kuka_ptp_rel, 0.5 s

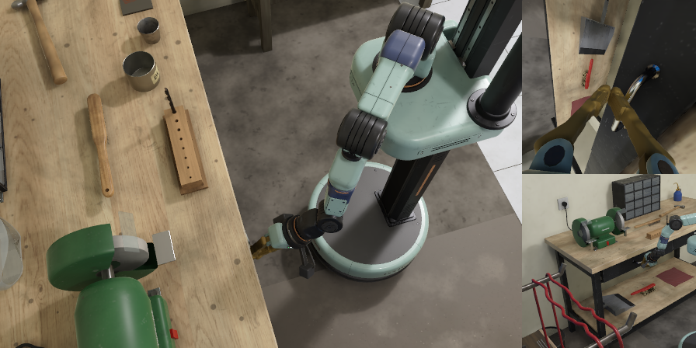R joints -45 90 72 -110 36 61, 433 198 32, 70 -9 -71, 71 0 70, 0. Torso joints 792. Camera 461 531 1117, -8 -43 -90, -96 27 -5

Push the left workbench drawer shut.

PTP_REL {A1 1.67, A2 1.55, A3 -4.78, A4 2.53, A5 -1.60, A6 -5.02}
